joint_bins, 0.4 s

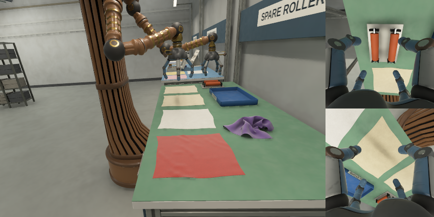R joints -90 -43 72 130 43 -107 -50, 451 -300 997, 0 0 -100, 0 100 0, 142, tips 0 -81 179, 81 0 179, 0 81 179, -81 0 179. L joints -10 32 -5 73 -1 -105 150, 749 97 945, 1 6 -100, 71 -70 -4, 142, tips 0 81 179, 81 0 179, 0 -81 179, -81 0 179. Torso joints 545. Base. Camera 436 -1435 1186, -9 93 -34, 100 7 -7

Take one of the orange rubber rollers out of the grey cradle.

128 128 128 128 128 128 128 185 128 128 128 128 128 128 128 128 128 128 128 128 118 134 135 121 133 128 133 186 128 128 128 128 128 128 128 128 128 128 128 128 127 128 128 128
